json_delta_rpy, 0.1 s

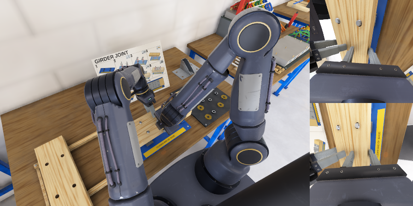R 352 -105 106, 36 -13 -92, -93 -4 -36, 45. L 439 -106 108, -41 -12 -90, 91 -6 -41, 45. Base. Camera 43 192 760, 51 -41 -76, -59 -80 3

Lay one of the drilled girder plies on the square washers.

{"right": {"position": {"x": 0.2, "y": -0.2, "z": -12.1}, "grip": 0.38}, "left": {"position": {"x": 0.2, "y": -0.2, "z": -12.4}, "grip": 0.38}}
